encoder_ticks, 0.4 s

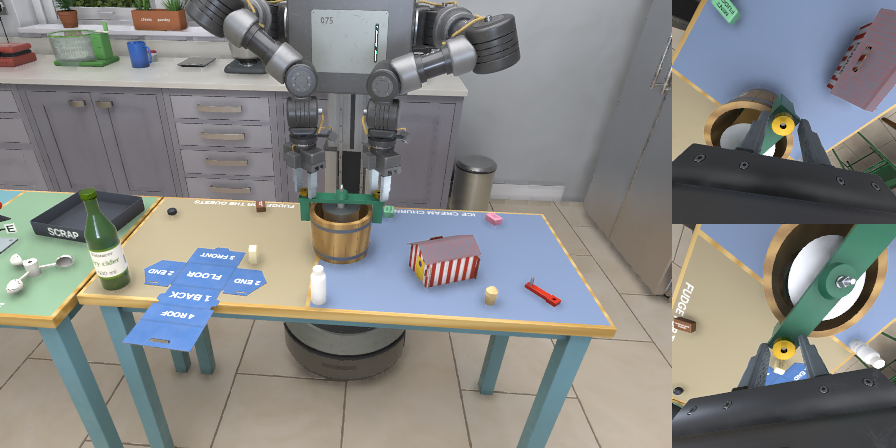R joints 105 4 -128 110 -51 2 -131, 447 -77 179, 0 0 -100, 61 79 0, 41. L joints 94 15 -111 114 -70 -4 131, 436 115 180, 0 0 -100, 83 56 0, 41. Torso joints 850. Base. Camera 1457 125 702, -85 -10 -52, -12 99 1
3241,2096,594,3297,1472,2075,558,41,3121,2221,780,3341,1252,2000,3535,41,850,0,0,2048

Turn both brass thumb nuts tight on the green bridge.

3253,2089,575,3297,1493,2082,342,27,3124,2219,777,3341,1255,2003,3756,26,850,0,0,2048
